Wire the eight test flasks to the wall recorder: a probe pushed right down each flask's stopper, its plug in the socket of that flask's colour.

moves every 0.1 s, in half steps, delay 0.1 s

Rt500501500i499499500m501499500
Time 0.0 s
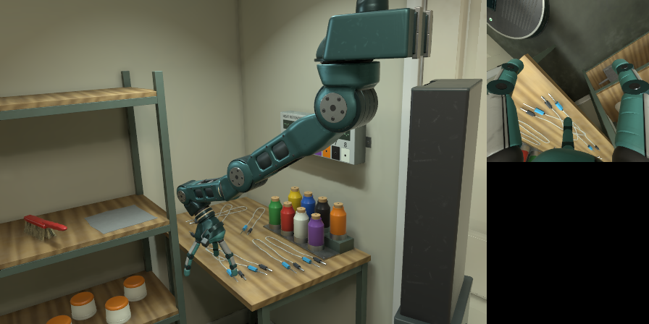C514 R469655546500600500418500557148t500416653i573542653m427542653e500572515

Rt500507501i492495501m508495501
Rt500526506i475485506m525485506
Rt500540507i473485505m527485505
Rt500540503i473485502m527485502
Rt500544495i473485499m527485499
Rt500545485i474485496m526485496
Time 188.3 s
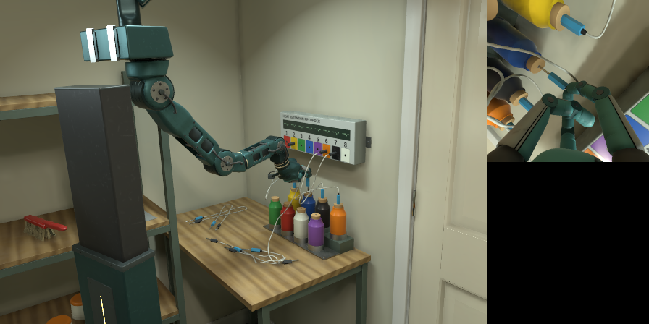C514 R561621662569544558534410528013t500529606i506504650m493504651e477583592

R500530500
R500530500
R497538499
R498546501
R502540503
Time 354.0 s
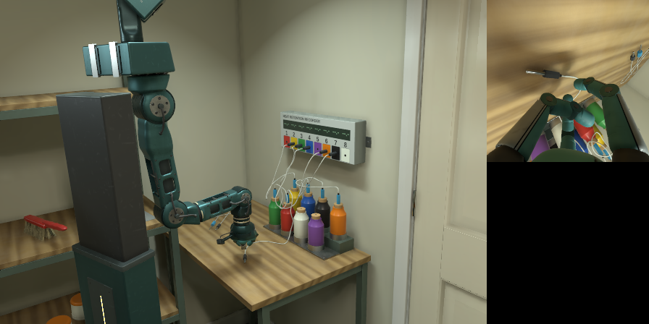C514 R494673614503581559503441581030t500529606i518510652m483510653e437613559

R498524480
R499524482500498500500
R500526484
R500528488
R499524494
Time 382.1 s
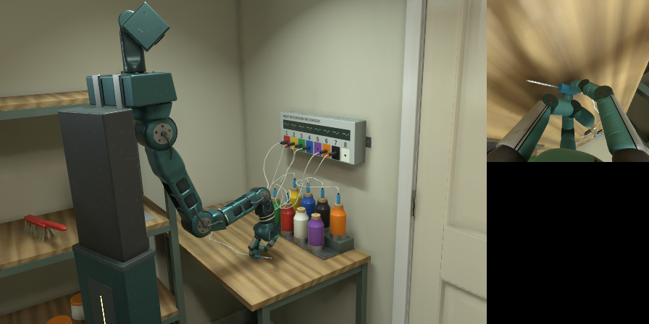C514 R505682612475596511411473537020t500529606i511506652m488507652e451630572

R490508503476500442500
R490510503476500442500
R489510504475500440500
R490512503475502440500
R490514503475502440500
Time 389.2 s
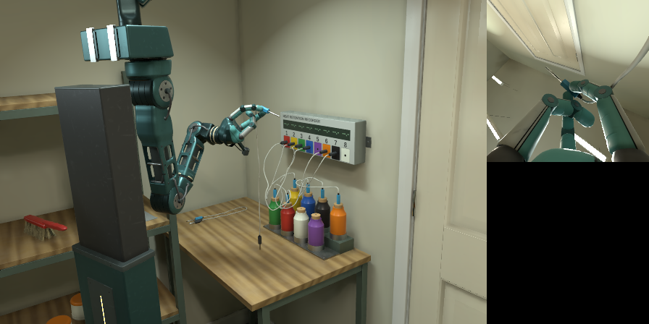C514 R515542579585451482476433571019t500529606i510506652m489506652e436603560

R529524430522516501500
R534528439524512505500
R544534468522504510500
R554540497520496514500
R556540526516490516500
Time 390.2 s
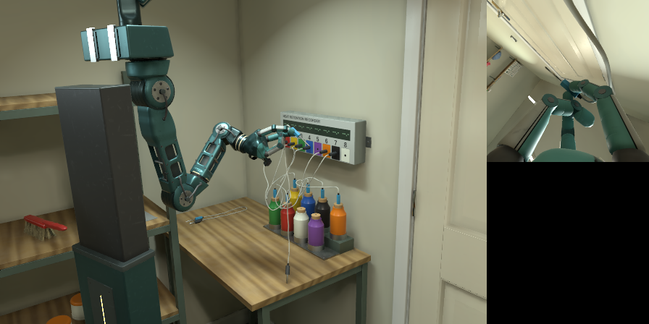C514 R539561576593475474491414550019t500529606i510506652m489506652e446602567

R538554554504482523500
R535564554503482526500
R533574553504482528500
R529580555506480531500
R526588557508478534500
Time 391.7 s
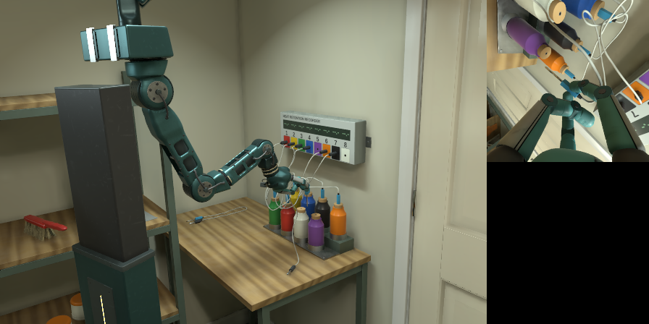C514 R554622621578552534547415523019t500529606i510506652m489506652e464596574

R524528514
R509518504
hold
hold
R500500500
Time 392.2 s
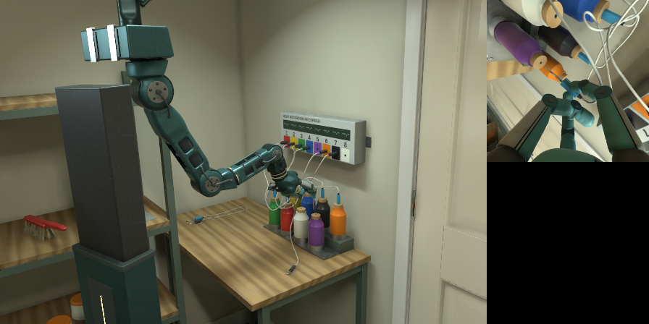C514 R559626624578552535547415522019t500529606i510506652m489506652e466594575

hold
hold
hold
hold
hold
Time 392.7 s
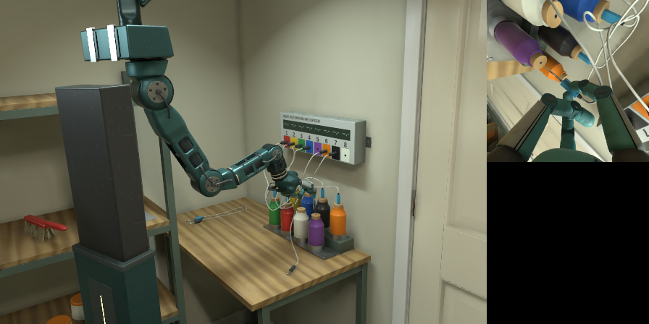C514 R559627624578552535547415522019t500529606i510506652m489506652e466594575

R500504500
R500510500501500497500
R500512500502500496500
R499512498502500496500
R499512498
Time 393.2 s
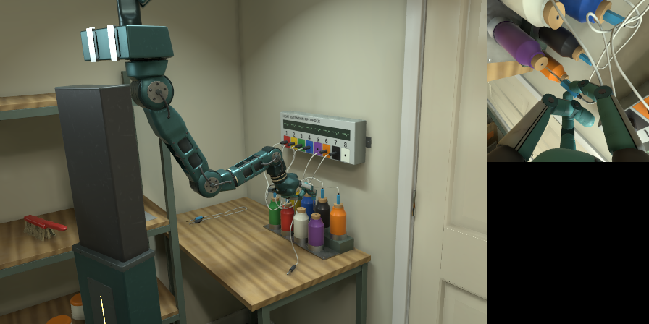C514 R559629624579550536545413521019t500529606i510506652m489506652e465595574

R502512499
R507508500
R509508499
R509508499
R506508499
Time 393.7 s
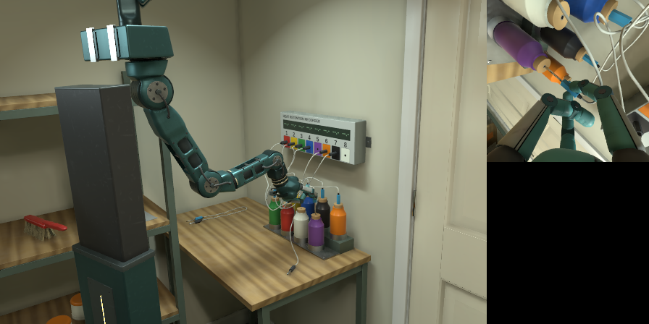C514 R561631624579550536545413521019t500529606i510506652m489506652e466595574

R502510499
R498512501
R498512501
R498512501
R500512500
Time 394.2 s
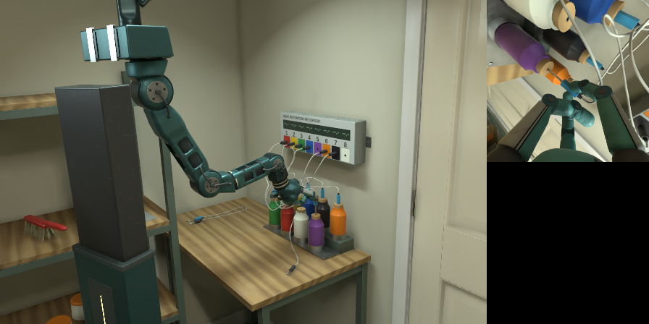C514 R561634624579550536545413521019t500529606i510506652m489506652e466595574

R500510500
R499510498
R497512499
hold
R498506501500502500500
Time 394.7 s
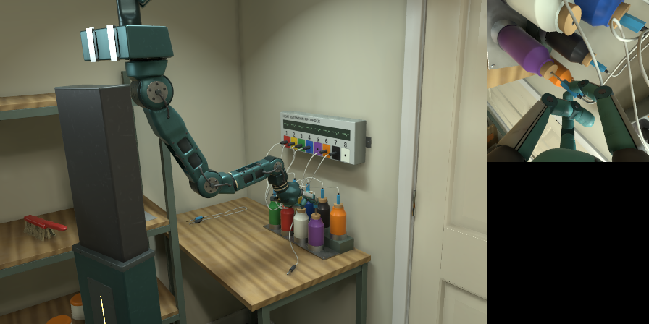C514 R561636624579549536544413521019t500529606i510506652m489506652e465595574

hold
hold
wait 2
Ri511506500m489506500
Ri511506498m489506498
Ri511506498m489506498
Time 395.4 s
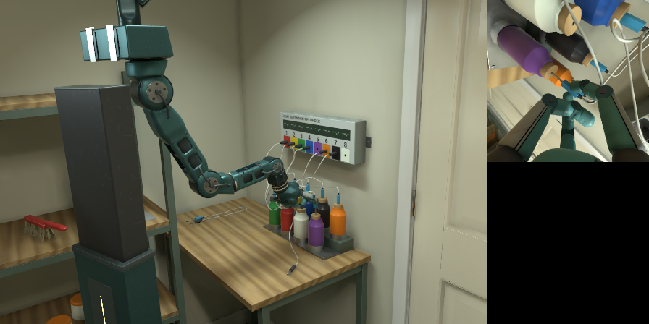C514 R560637624580549535545413521027t500529606i515509651m484509651e465595574

Ri507504500m494504500
Ri500500502m500500502
Ri497498503m503498503
Rm504498502
hold
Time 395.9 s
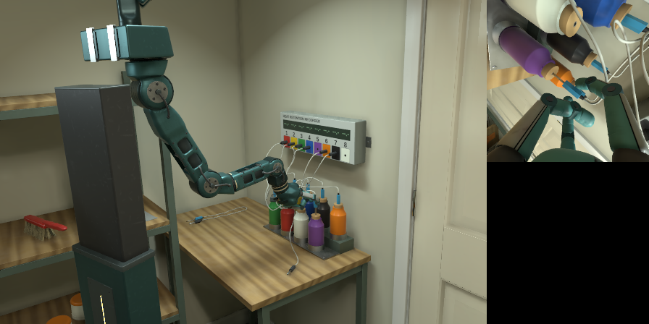C514 R561637624580549535545413521032t500529606i519511653m481511653e465595574

Rm502499500
hold
hold
R500490500
R502480499
R503476501
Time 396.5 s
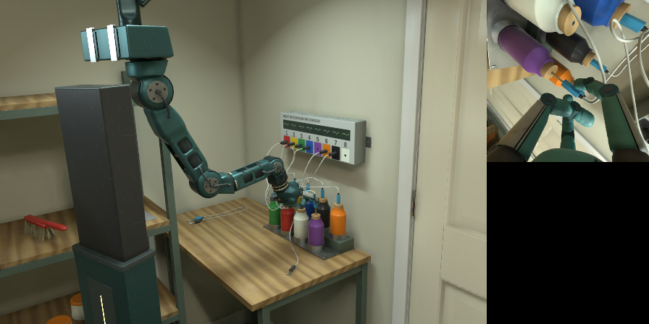C514 R561635624580549535545413521029t500529606i517510653m483510653e465595574

R503478501
R507478505
R510482506
R507490505
hold
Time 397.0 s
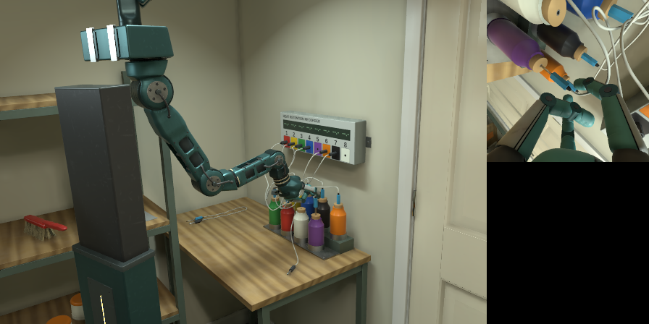C514 R562630624580549535545413521029t500529606i517510653m483510653e467594575

hold
hold
Ri492495500m508495500
Ri482490493m518490493
hold
hold
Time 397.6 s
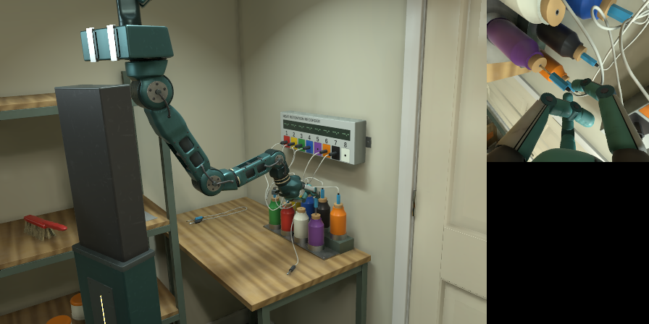C514 R562630625580549535545413521016t500529606i508505651m492505651e467594575

Ri484491489m517490489
Ri482489487m519489487
Rm518490487
Rm517490488
hold
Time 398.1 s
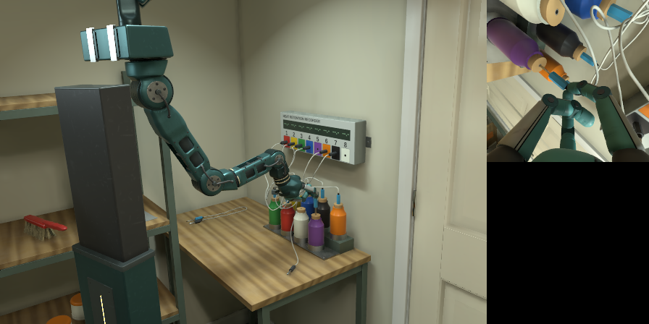C514 R562630624580549535545413521014t500529606i507504650m493504650e467594575

hold
R500510500
R500520500
R500526500
R499530498
R501530502
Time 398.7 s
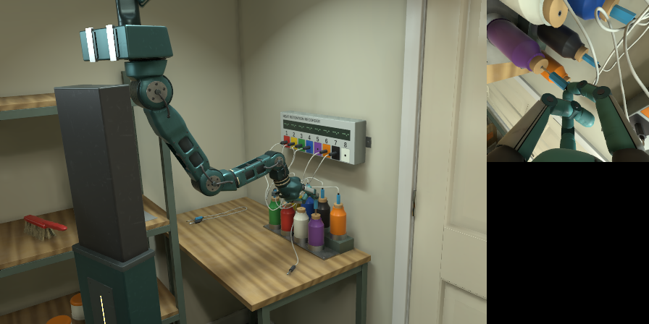C514 R562632624580548535544412520014t500529606i507504650m493504650e467594575

R498534501
R498542501
R501548502
R501556502
R504556502
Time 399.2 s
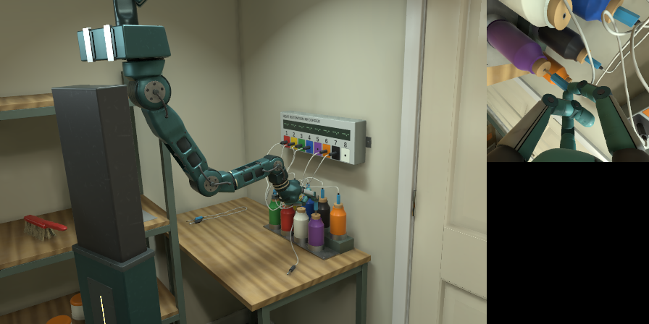C514 R562636624581547535543412520014t500529606i507504650m492505651e467594575

R502542503
R502544503
R502540503
hold
hold
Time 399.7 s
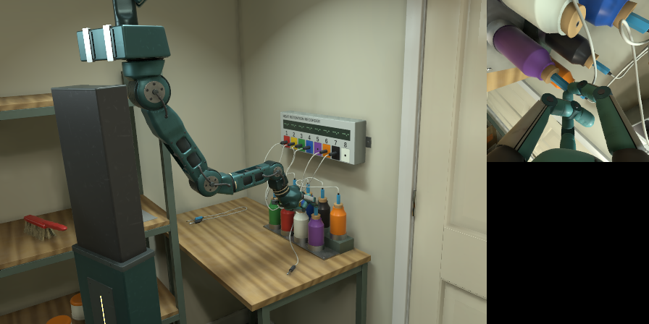C514 R562639624582546536542411519015t500529606i507504650m492505650e467594575

R502516503
R502496503
R504492502
hold
hold
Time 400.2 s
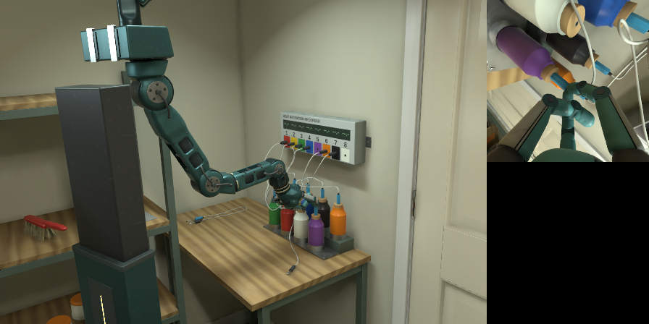C514 R562638624580549535545413521013t500529606i506504650m493504650e467595575

hold
Ri495497497m505497496
Ri511506499m489506499
hold
R502498503i511506499m489506499
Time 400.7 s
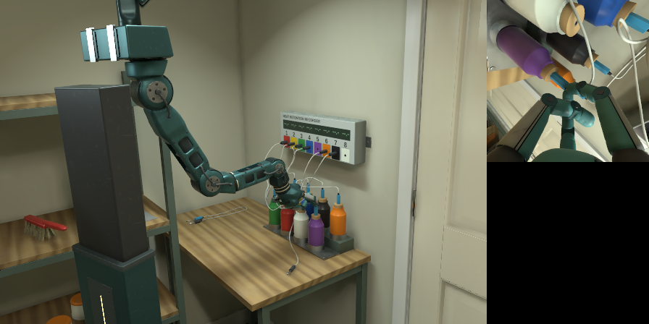C514 R562638624580549535545413521017t500529606i509505648m491505648e467594575

Ri510506502m490506502
Ri504502504m496502504
Ri501501504m500500504
Ri498499502
Ri498499501
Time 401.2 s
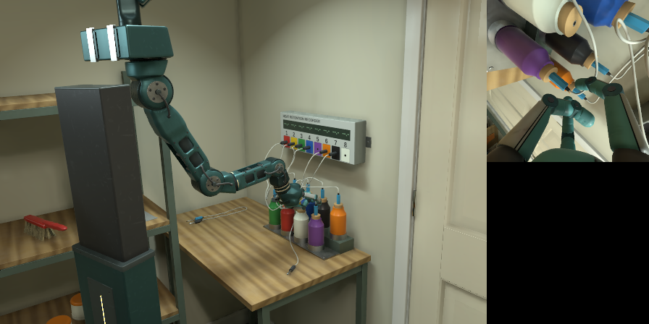C514 R562638625580549535545413521032t500529606i519511652m481511652e467594575

hold
hold
R485492490
R469484483500498500500
R456478475497494502500
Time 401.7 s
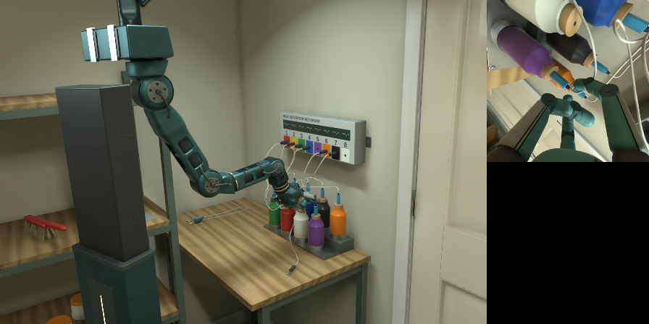C514 R559636623579549535545413521030t500529606i517510653m482510652e464596573

R450478469492488507500
R454500455481476515500
R461528444474466524500
R469550435472464528500
R473562428473466529500
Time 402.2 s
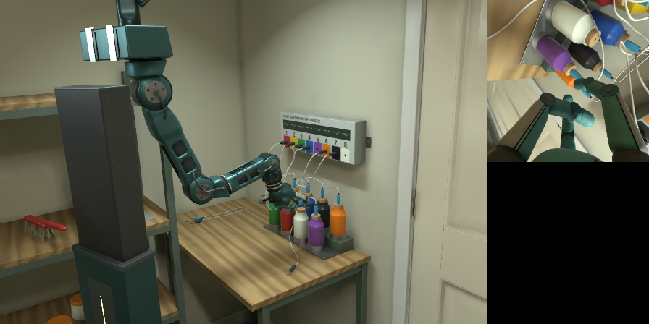C514 R547640610561567542550426546030t500529606i517510653m482510652e461598568

R473564425473468529500
R474562427475468528500
R475556436480472525500
R477548444483476523500
R484534456487482517500
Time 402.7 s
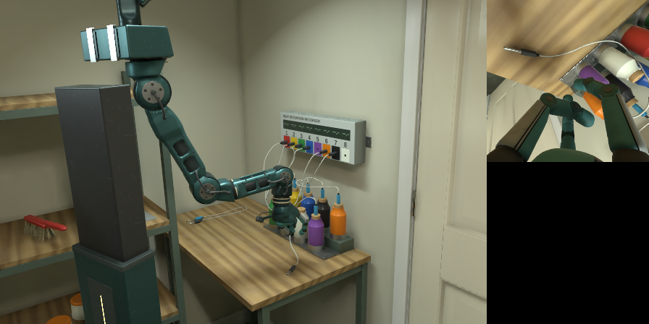C514 R539656592530587539549450572030t500529606i517510653m482510652e467596565

R489524469491488512500
R494512485495494507500
hold
hold
hold
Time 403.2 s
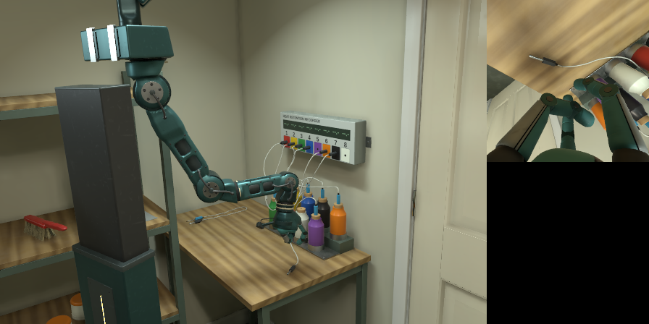C514 R537659588523590537547456577030t500529606i517510653m482510652e469595564

R500506500
R500520500e498518501
R500534500e498536501
R500542500e498546501
R500538500e500544500
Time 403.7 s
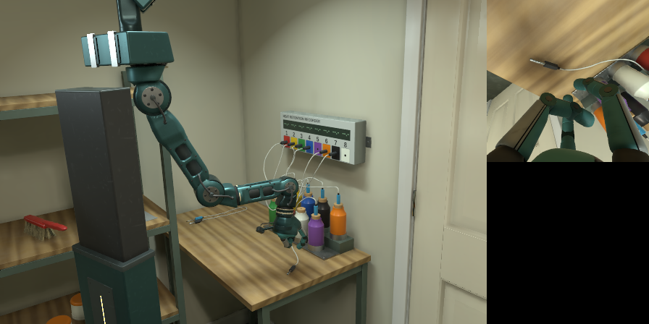C514 R537666588523590537547456577030t500529606i517510653m482510652e469601564

R500528500e500532500
hold
hold
hold
hold
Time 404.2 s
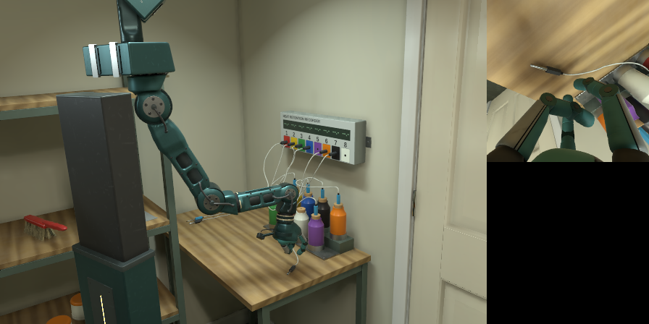C514 R537669588523590537547456577030t500529606i517510653m482510652e468605564

R501512502
R501522502
R501518502
hold
hold
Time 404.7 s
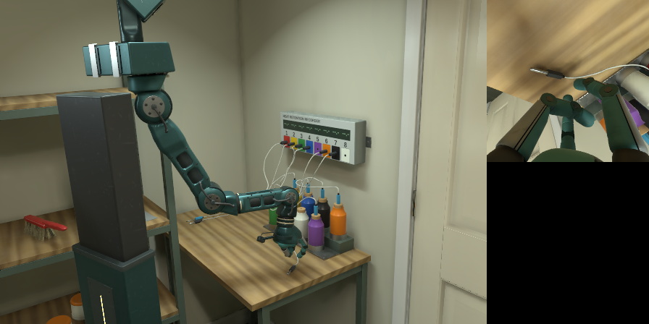C514 R538672588523590537547456577030t500529606i517510653m482510652e469605565

hold
hold
R492520486500496500500
R486538476499494498500
R485542478
R492534486
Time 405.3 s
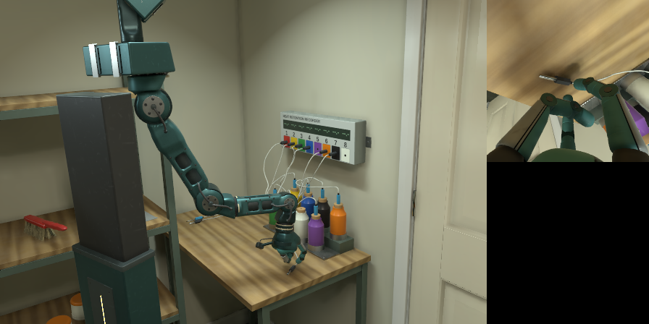C514 R535679585522590538545456578030t500529606i517510653m482510652e467606563

R496526493
R499516498
R501508502
hold
R500500500
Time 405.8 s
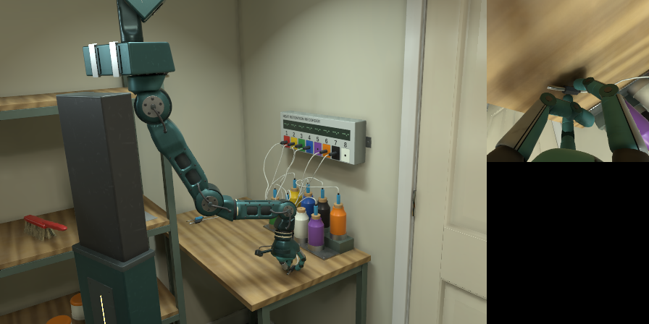C514 R535682584522590538545456578029t500529606i517510652m482510652e467606563

hold
hold
R500498500
hold
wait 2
Ri482490493m517490493
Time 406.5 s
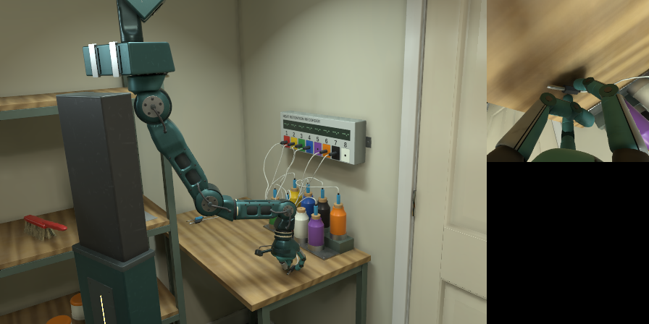C514 R535682584522590537545456578030t500529606i517510653m482510652e467606563

hold
Rm515491494
Ri481489489m518490491
hold
hold
